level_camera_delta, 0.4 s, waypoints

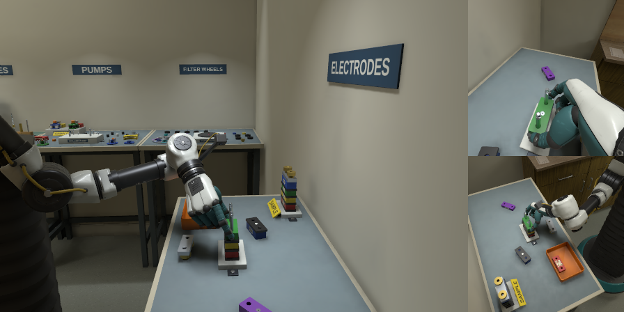R -13 352 690, 53 85 2, 4 0 -100, 46, tips 16 5 124, 15 87 125, 6 45 63, -10 43 56, -22 42 51. Base. Camera 432, 0 26 97, 100 0 0

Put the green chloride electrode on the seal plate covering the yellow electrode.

R500500500500500500506t500495500i500505500m500499501r500499500l501500500 B500500500
